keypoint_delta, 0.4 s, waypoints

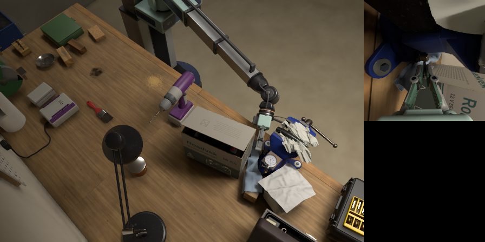R 214 1171 567, -28 39 -88, -15 -92 -36, 7. Camera 1225, -8 85 52, 100 9 0

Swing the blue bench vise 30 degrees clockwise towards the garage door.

R468500497553494489559506493
